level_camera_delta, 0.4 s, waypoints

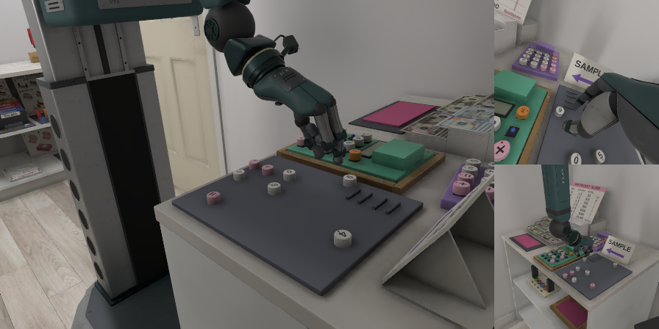R 102 204 489, 32 95 1, 45 -14 -88, 14, tips 15 26 124, 15 67 125, 7 43 74. Camera 1041, -3 40 92, 100 7 0

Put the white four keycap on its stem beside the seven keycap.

R481497389474460547501t500500500i500499500m500500500
